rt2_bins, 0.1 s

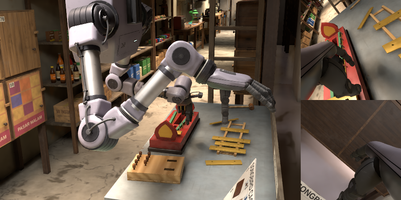R 521 -326 439, 36 1 -93, 92 14 36, 96, tips 15 -12 123, 26 105 124, 5 106 125, -16 106 122, -40 102 103. L 216 409 131, 3 -9 -100, 12 -99 9, 29, tips 15 -16 125, 23 -77 126, 5 -44 74, -11 -40 65, -27 -38 59. Base. Camera 551 -1191 728, -30 91 -29, 95 31 -3

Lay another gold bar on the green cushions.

0 128 128 128 128 128 128 0 128 128 128 128 128 128 128 128 128 128 128 128 128 128 128 145 135 127 130 129 127 177 128 128 128 128 128 128 128 128 128 128 128 128 128 128 128 128 128 128
